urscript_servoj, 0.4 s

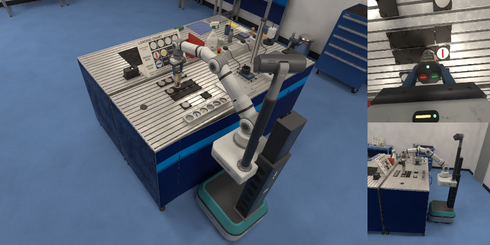R joints -6 47 53 0 79 4, 749 67 1059, 0 0 -100, -3 100 0, 54. Torso joints 500. Base. Camera -477 921 2071, 55 -42 -72, -58 -82 3
servoj([-0.0966, 0.8238, 0.9329, 0.0034, 1.3804, 0.0688])
rq_move(130)
set_torso([0.500])
set_base([0.000, 0.000, 0.0000])

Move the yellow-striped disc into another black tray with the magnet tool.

servoj([-0.0970, 0.8225, 0.9378, 0.0034, 1.3761, 0.0702])
rq_move(153)
